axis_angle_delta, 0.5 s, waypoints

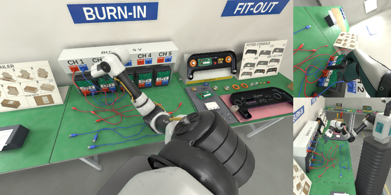R 566 -279 251, 41 -22 -88, 60 79 9, 13, tips 16 28 124, 15 67 125, 6 43 73, -10 41 65, -21 39 59. Base. Head -49 49. Camera 54 -63 688, 42 -50 -76, -75 -66 2

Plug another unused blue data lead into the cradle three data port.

position: -6.7 10.1 -7.0; rotation: 0.66 0.73 -0.19 35.8; gripper: 1.3; thumb: 0.1 0.0 0.0; index: 0.0 0.0 0.0; middle: 0.0 0.0 0.1; ring: 0.0 -0.1 0.1; little: 0.0 0.0 0.0
